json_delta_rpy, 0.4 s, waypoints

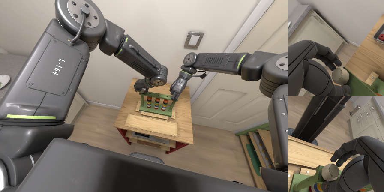R 486 -102 1009, -1 1 -100, -90 43 1, 37, tips 13 15 105, 20 64 105, 6 64 105, -8 34 55, -18 33 50. L 487 104 1008, 0 0 -100, -31 -95 0, 36, tips 13 -15 104, 20 -63 105, 6 -64 105, -8 -34 56, -18 -33 50. Base. Head 12 54. Camera 127 15 1467, 57 12 -81, 21 -98 0

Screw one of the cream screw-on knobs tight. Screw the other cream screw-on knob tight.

{"right": {"position": {"x": 0.1, "y": -2.1, "z": 0.2}, "rotation": {"roll": -0.6, "pitch": -0.2, "yaw": 0.8}, "grip": 0.44, "thumb": {"thumb_x": 0.0, "thumb_y": 2.0, "thumb_z": 0.0}, "index": {"index_x": 0.0, "index_y": -1.5, "index_z": 0.0}, "middle": {"middle_x": 0.0, "middle_y": -2.0, "middle_z": 0.0}, "ring": {"ring_x": 0.0, "ring_y": 0.0, "ring_z": 0.1}, "little": {"little_x": 0.2, "little_y": 0.0, "little_z": 0.0}}, "left": {"position": {"x": -0.2, "y": -0.6, "z": 0.3}, "rotation": {"roll": 0.1, "pitch": 0.0, "yaw": 0.9}, "grip": 0.42, "thumb": {"thumb_x": -0.1, "thumb_y": -2.1, "thumb_z": 0.0}, "index": {"index_x": -0.5, "index_y": 1.5, "index_z": 0.0}, "middle": {"middle_x": 0.0, "middle_y": 1.5, "middle_z": 0.0}, "ring": {"ring_x": 0.0, "ring_y": 0.8, "ring_z": -0.5}, "little": {"little_x": 0.4, "little_y": 0.2, "little_z": -0.6}}, "base": {"forward": 0.0, "left": 0.1, "turn_left": 0.0}}
